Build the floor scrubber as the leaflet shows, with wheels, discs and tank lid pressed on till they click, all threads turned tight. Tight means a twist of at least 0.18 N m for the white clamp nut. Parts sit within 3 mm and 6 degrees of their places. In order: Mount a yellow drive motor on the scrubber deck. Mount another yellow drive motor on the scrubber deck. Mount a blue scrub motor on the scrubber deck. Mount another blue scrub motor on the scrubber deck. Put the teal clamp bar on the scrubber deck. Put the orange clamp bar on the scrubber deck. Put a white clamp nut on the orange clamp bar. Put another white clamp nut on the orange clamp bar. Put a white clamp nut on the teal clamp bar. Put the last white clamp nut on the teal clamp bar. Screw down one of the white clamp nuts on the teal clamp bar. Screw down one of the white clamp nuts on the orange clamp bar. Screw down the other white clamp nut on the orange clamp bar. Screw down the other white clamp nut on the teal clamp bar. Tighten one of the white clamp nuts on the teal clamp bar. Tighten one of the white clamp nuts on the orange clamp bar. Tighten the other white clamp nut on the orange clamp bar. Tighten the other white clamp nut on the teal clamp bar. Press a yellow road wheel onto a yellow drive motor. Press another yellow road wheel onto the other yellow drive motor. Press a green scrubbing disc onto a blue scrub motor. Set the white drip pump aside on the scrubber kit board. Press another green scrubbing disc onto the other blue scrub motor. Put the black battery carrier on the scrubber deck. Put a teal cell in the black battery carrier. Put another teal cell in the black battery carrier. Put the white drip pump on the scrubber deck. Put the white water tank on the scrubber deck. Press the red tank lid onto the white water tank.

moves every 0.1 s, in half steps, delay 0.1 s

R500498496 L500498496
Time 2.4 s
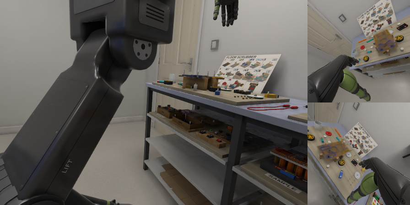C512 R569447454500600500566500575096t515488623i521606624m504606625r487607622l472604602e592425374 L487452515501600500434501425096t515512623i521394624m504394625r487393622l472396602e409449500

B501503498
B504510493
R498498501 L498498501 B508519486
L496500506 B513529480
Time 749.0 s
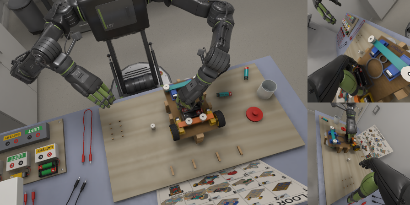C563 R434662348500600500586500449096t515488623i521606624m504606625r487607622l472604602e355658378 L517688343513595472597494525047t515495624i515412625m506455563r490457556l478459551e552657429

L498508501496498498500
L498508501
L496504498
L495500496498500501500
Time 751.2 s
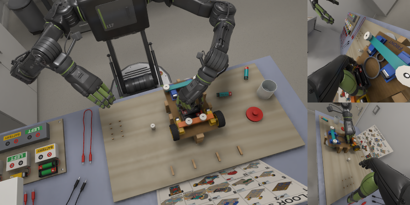C563 R434662348500600500586500449096t515488623i521606624m504606625r487607622l472604602e355658378 L517692342511592463596499527047t515495624i515411625m506455563r490457556l478459551e556661433

L496482508t500505500i500496500
L495470513
L495464513m500501503r500502502l500501502
L496468512m500502507r500503504l501503503
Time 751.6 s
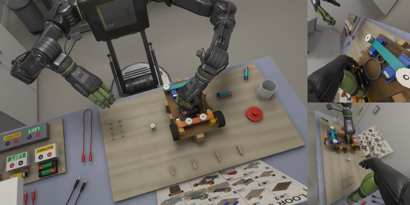C563 R434662348500600500586500449096t515488623i521606624m504606625r487607622l472604602e355658378 L517689344511592463596499527054t515500624i515407625m506455563r490457556l478459551e556660434

L499480508m500502507r500502506l501502505
Lm500500507
Lm500500505l500501503
L498498501r500500502l500500502
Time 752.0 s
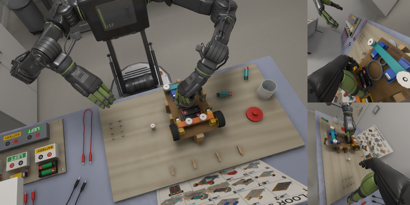C563 R434662348500600500586500449096t515488623i521606624m504606625r487607622l472604602e355658378 L516685345511592463596499527053t515500624i515406625m506457570r490460562l479461556e557659435

Lm500500502r500500502
Lr500500502l501500502
L515498511500502500500r500500502e507492510
L542500529503506500500r500500502l500500501
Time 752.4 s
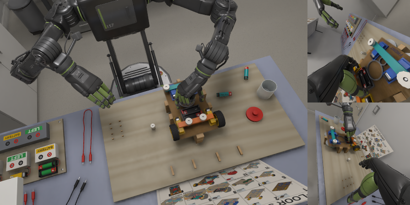C563 R434662348500600500586500449096t515488623i521606624m504606625r487607622l472604602e355658378 L516685345511592463596499527054t515500624i515406625m506457574r490460564l479461558e557659435

L571502545507512503500
L592504558511514502500
L604504564511516502500
L605504566511518502500
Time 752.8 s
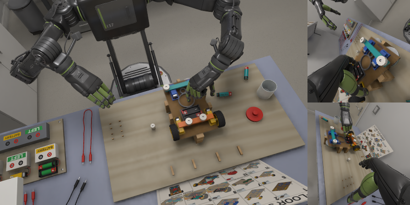C563 R434662348500600500586500449096t515488623i521606624m504606625r487607622l472604602e355658378 L530685353508594467598499520054t515500624i515406625m506457574r490460566l478461559e561659442

L598510563511516502500
L589522557511514502500e508498519
L568538545508510501500e506502513
L541556527506506501500
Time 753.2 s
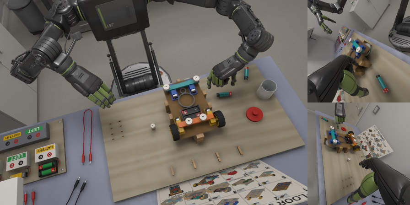C563 R435662348500600500586500449096t515488623i521606624m504606625r487607622l472604602e355658378 L552689367502596473600500508054t515500624i515406625m506457574r490460566l478461559e564659448

L516566513503504500500
L503562505
L498542501
L497518502
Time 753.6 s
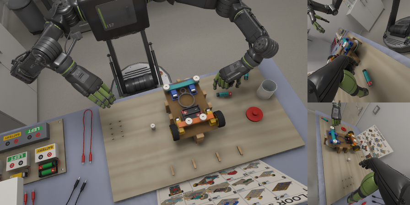C563 R435662348500600500586500449096t515488623i521606624m504606625r487607622l472604602e355658378 L558702370501597476600501504054t515500624i515406625m506457574r490460566l478461559e564663450

hold
hold
hold
hold
L497496500
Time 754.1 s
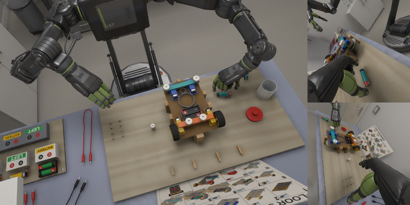C563 R435662348500600500586500449096t515488623i521606624m504606625r487607622l472604602e355658378 L558705370501597476600500504054t515500624i515406625m506457574r490460566l478461559e565664451

hold
L497496500
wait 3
L500504500
L500514497
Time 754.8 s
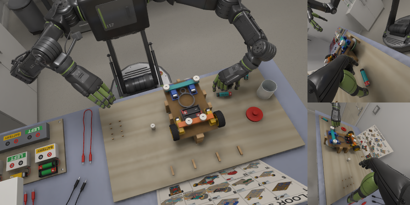C563 R435662348500600500586500449096t515488623i521606624m504606625r487607622l472604602e355658378 L558705370501597476600500504054t515500624i515406625m506457574r490460566l478461559e564664450

L499518496
L498516497
L499516498
L499514498500498500500
